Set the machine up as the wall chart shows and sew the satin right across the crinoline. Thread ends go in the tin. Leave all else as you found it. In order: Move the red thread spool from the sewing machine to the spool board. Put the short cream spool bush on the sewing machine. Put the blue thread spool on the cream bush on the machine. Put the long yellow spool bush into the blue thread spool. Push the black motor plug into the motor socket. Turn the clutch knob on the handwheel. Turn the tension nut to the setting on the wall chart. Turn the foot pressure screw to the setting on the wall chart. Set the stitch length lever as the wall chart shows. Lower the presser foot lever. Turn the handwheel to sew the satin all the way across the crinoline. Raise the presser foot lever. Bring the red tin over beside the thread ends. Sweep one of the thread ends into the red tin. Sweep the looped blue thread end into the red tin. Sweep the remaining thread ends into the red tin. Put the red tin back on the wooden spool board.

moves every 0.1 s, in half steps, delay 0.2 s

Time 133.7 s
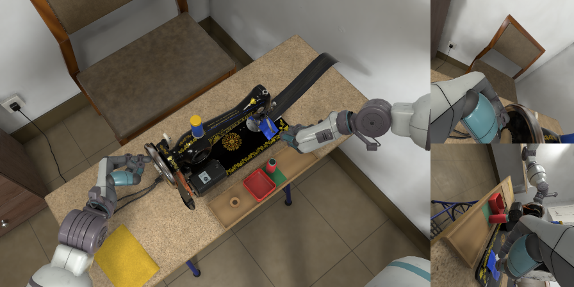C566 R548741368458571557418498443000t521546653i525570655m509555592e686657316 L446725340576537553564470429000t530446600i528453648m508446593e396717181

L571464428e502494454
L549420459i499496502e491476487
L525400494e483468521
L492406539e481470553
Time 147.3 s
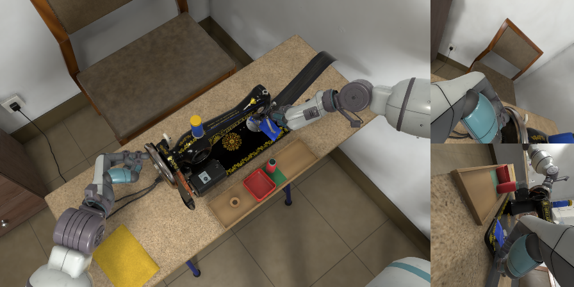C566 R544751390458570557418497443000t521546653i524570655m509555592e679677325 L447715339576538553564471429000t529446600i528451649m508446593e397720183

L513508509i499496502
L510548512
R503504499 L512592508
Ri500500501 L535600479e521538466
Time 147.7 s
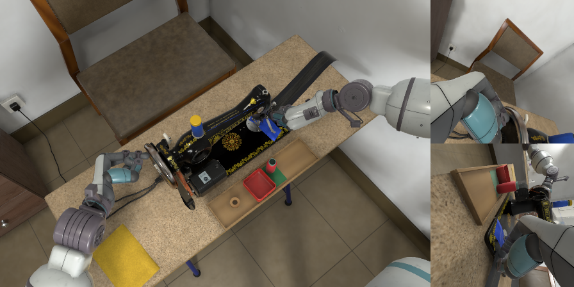C566 R544751390458570557418497443000t521546653i524570655m509555592e679677324 L446715339576538553564471429000t530446600i528452648m508446593e398721183

L560578447e518530444
L575526425i499496502e514516440
L575474425e505498449
R503504499 L554428453e491480482
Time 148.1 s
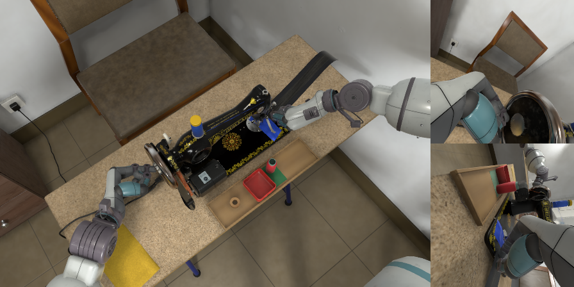C566 R544751390458571557418497443000t521546653i524569655m509555592e679676324 L450732334576537554564471429000t530446600i528451649m508446593e401727175

L530402488e481470520
L498404532e478470554
L472428566e484478574
R504504502 L458478586i499500500e494496575
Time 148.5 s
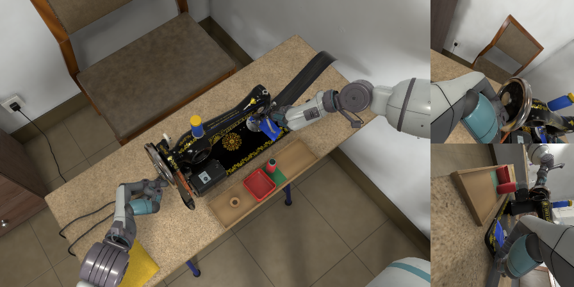C566 R544751390458571557418498443000t521546653i524570655m509555592e679676324 L459720322575538554565471430000t530446600i527447651m508446593e400723168

L457526588i500499500e506514565
Ri500500499 L474574561i499498501e516532535
L498602528i499495503e521544502
R503504499 L531602482e525544468
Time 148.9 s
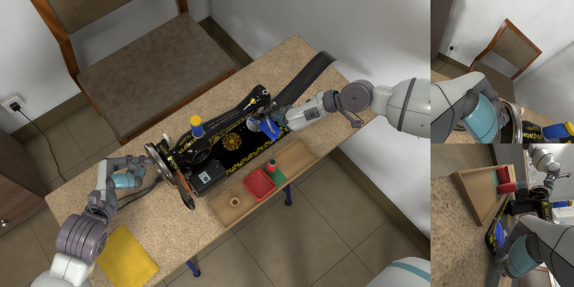C566 R545751390458571557418498443000t521546653i524571656m509555592e679676324 L448714337576538553564471429000t530446600i528453647m508446593e398721182

L559576444i499494503e522536442
Ri500499500 L575524425i499495502e515518438
L575474425e505498449
Ri500499500 L554428453e491480482
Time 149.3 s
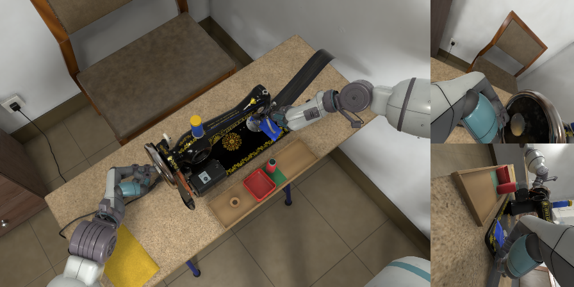C566 R544751390458571557418497443000t521546653i524571655m509555592e679676324 L450732334576537553564471429000t530446600i528451649m508446593e402728175

L531404486e481472520
Ri500499500 L498404532e478472554
R504504500 L472428566i500501500e483478576
Ri500499500 L458476586i500501500e495496578
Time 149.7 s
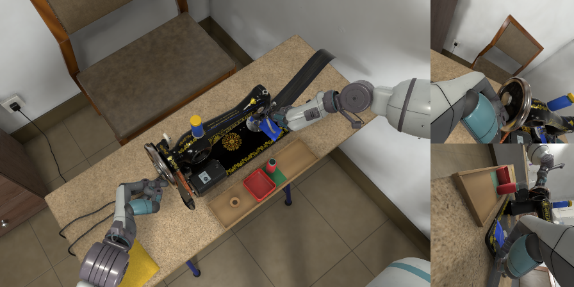C566 R545751390458571557418497443000t521546653i524570655m509555592e679676324 L459720322575538554565471430000t530446600i527447650m508446593e400724169

L455526587e506514565
L474574563e516530535
L498604528e523542503
R503504499 L534602481i499496502e526544466
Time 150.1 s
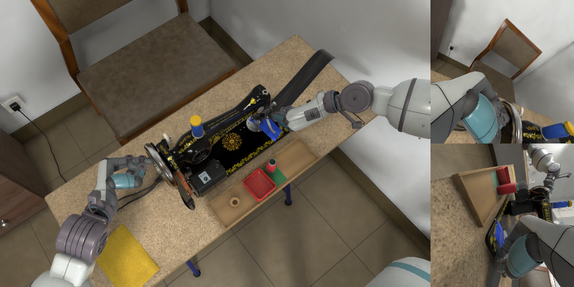C566 R545751390458571557418497443000t521546653i524570655m509555592e679676324 L448714337576538553564471429000t530446600i528453648m508446593e398722182

L560578445i499496502e522536442
L575522425e515518438
L575472425i499496502e505498449
L557428452e491480482
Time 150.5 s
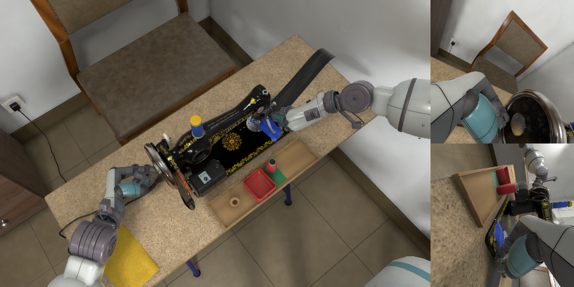C566 R545751389458571557418497443000t521546653i524570655m509555592e679675324 L450733334576537553564471429000t530446600i528451649m508446593e402728175

L531404486e481472520
R504504502 L498404532e477472556
L471428568e482478578
R504504502 L457476588e495496578
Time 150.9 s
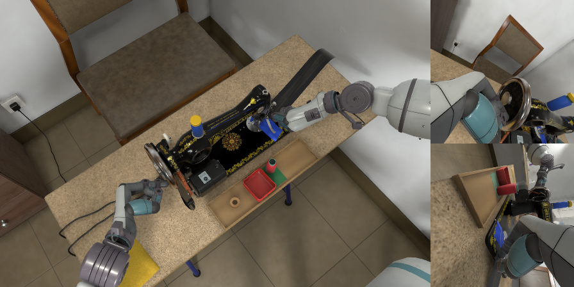C566 R545751389458571557418497443000t521546653i524570655m509555592e679676324 L459720322575538554565471430000t530446600i527447651m508446593e400725168

L457526588e506514565
L474574561i499497501e516532535
L498604526e524544501
R504504500 L533602483i499495502e526542466
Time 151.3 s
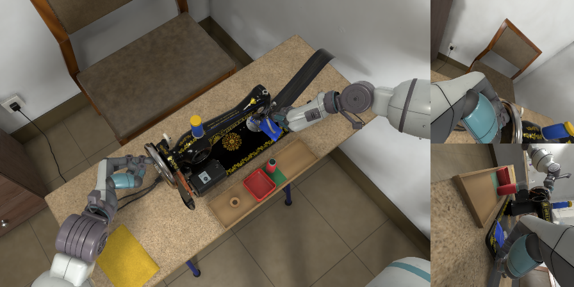C566 R545751389458571557418497443000t521546653i524570655m509555592e680675324 L448714337576538553564471429000t530446600i528453648m508446593e398722182

L558576446
L575524425
L575474425i499496502
L555428451e489480481
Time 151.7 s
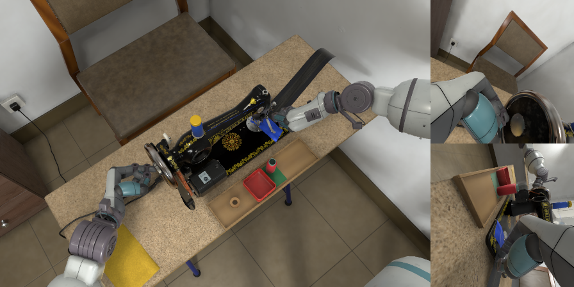C566 R545751389458571557418497443000t521546653i524570655m509555592e680675324 L450732334576537553564471429000t530446600i528451648m508446593e403729175

R503504499 L531404486i500499501e478468518
L498404532e477470556
L472428566i500502500e483478576
L458476586i500502499e493496577
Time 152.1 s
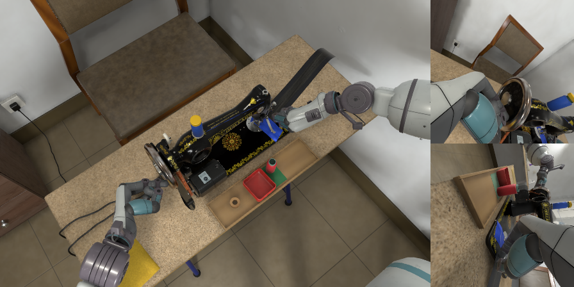C566 R545751389458571557418497443000t521546653i524570655m509555592e680675324 L459720322575538554565471430000t530446600i527448650m508446593e401725169

L457518588e505512567
R504504502 L476526557e508514542
Ri500501500 L498512526i499495503e505508518
hold
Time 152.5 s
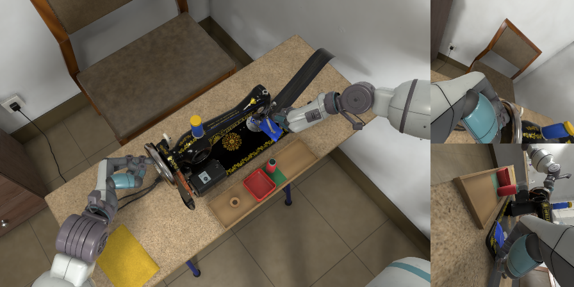C566 R545751389458571557418497443000t521546653i524570655m509555592e680675324 L449713337576538553564470429000t530446600i529455647m508446593e399723182

Li499495503
L512508508i499495503
L509550513
L511594510i499494503
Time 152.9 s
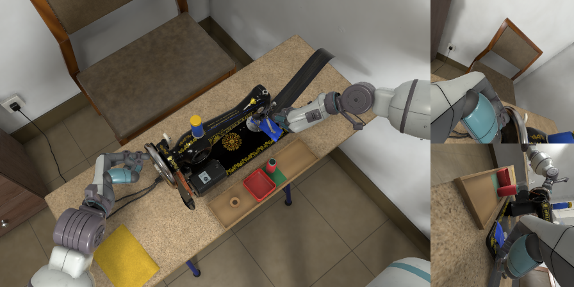C566 R545751388458571557418497443000t521546653i524570655m509555592e680675324 L447715339576538553564471429000t530446600i528453647m508446593e399723183

L535602479i499494502
L561578443e520532441
R504504502 L577522424i499495502e511512436
L575468425i499496502e502494450
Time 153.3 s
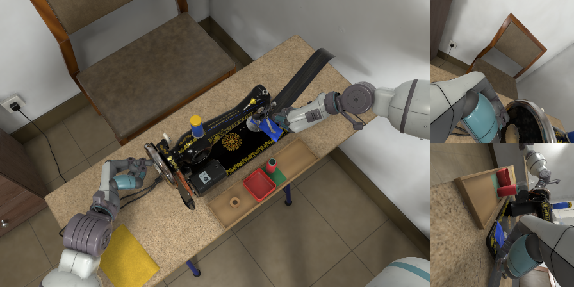C566 R545751389458571557418497443000t521546653i524570655m509555592e680674323 L448729337576537553564471429000t530446600i528451649m508446593e402729179

Ri500499500 L553422455e489478486
L526400493e479470525
R504504502 L492406539e477472560
L468434574i500501500e483480581
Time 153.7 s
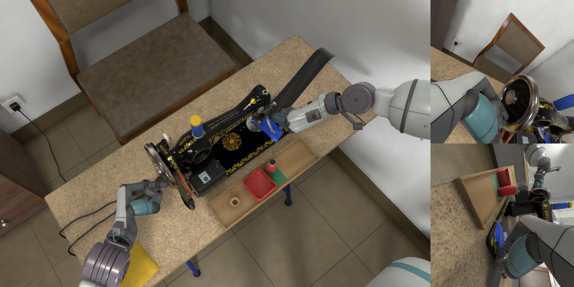C566 R545751388458571557418497443000t521546653i524570655m509555592e680675324 L459725322575538554565471430000t530446600i527447650m508446593e402728167

L454486589i500501500
L458536586i500501500
R504504502 L480582555
L505608516e523542489
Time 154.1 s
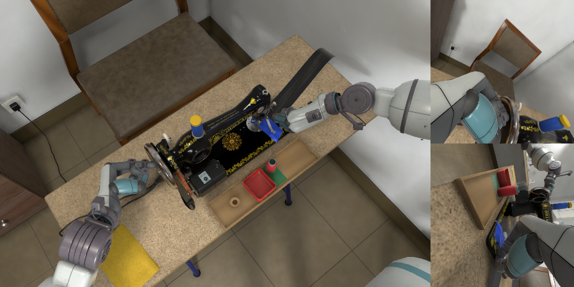C566 R546751388458571557418497443000t521546653i524570655m509555592e680674323 L451712334576538553564471429000t530446600i528451648m508446593e399723180

L539598470e524538456
R503504499 L565566436i499496502e521530435
L576508423e513512437
L570458430i499496502e500492455
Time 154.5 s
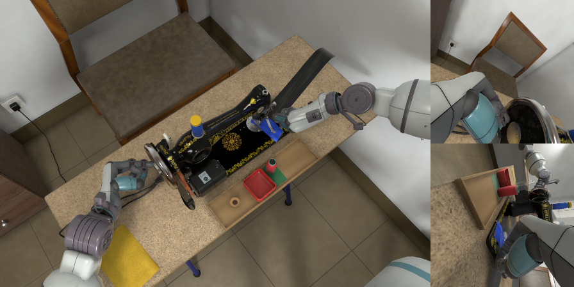C566 R546751388458571557418497443000t521546653i524570655m509555592e680674323 L448730337576537553564470429000t530446600i528453648m508446593e403730178

L547416463e487476496
L520400501e479470534
L486410547e478474567
R504504502 L464444578i500501500e484484582
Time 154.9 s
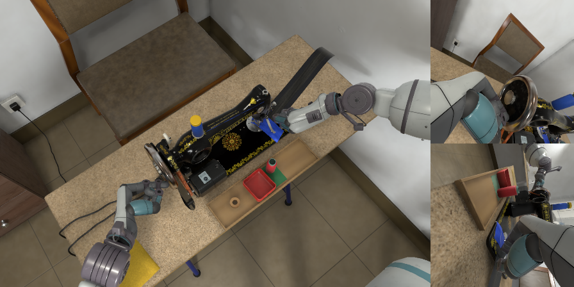C566 R546751388458571557418497443000t521546653i524570655m509555592e680674323 L458726323575538554565471430000t530446600i527449650m508446593e403728168

L454498589e500502573
L460548581e512520553
L484592546e521536517
L514612507i499496502e527546482
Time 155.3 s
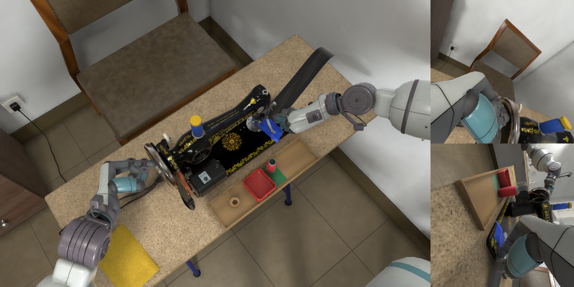C566 R546751388458571557418498443000t521546653i524570655m509555592e680674323 L450712334576538553564471429000t530446600i528452648m508446593e399724181

L547592463i499497501e526542452
L571552432i499496502e519528434
R504504500 L577496424e509508442
L568446435i499496502e496488462
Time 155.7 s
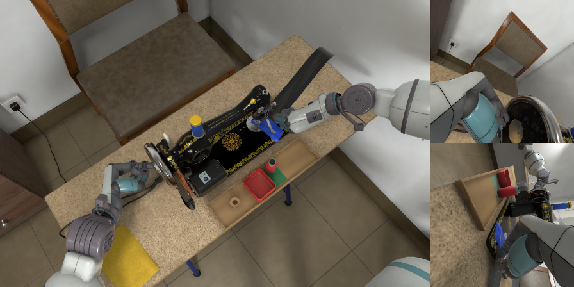C566 R546751388458571557418497443000t521546653i524570655m509555592e680674323 L449731336576537553564471429000t530446600i528451649m508446593e403731177

L543412472e485476504
L514398513e478470545
L482416556e480476573
L460454585e488488583
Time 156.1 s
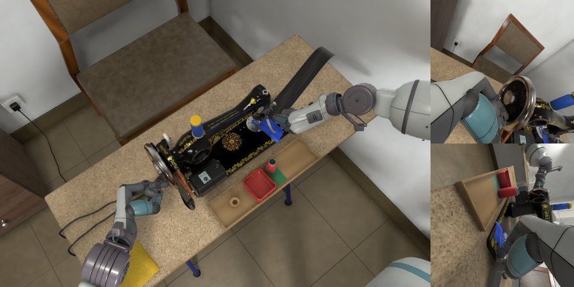C566 R546751387458571557418497443000t521546653i524570655m509555592e680674323 L459723322575538554565471430000t530446600i527447651m508446593e403728168

L456510590e501508570
R504504502 L465558576e515524547
L493596537e522540509
L522610495e527544473
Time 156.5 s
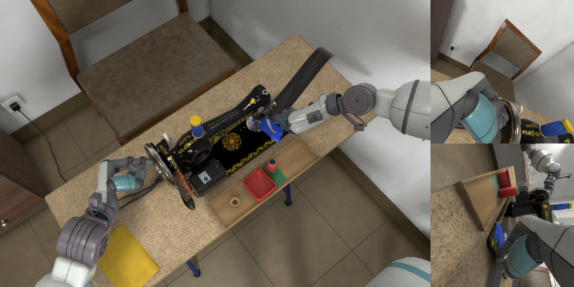C566 R546751388458571557418498443000t521546653i524570655m509555592e680673323 L449713335576538553564471429000t530446600i528451649m508446593e400725182

R502504501 L554586453e525538445
L573540429e519524434
L576484426i499496501e507504445
L564436442e494484472
